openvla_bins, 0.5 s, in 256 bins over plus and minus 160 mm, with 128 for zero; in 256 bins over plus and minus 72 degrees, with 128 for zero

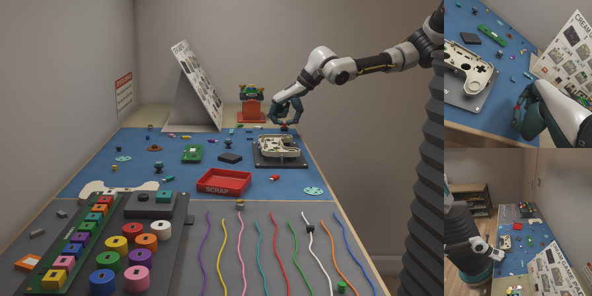R 188 -66 1279, 0 95 31, -99 -5 16, 1, tips 18 34 106, 18 57 108, 6 43 69, -10 41 62, -21 39 56. Base. Camera 372, 0 -95 -31

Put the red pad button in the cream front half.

108 132 53 126 101 125 1 128 128 128 128 128 128 128 128 128 128 128 128 128 128 128 128 128 128
